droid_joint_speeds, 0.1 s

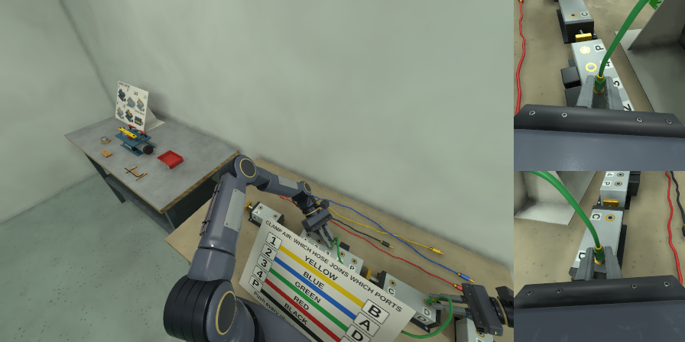R joints 38 68 14 52 11 92 46, 506 -302 82, -23 82 -52, 96 26 -1, 16. L joints 21 71 26 73 9 63 61, 505 35 82, -29 -80 -52, -94 34 0, 16. Torso joints 595. Base. Camera 41 48 795, 60 43 -68, 58 -81 0

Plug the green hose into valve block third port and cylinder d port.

[0.00, 0.10, -0.02, -0.09, -0.01, -0.01, -0.03, 1.00, 0.00, 0.10, -0.03, -0.07, -0.01, -0.01, -0.04, 1.00, -0.001, 0.000, 0.000, 0.00]
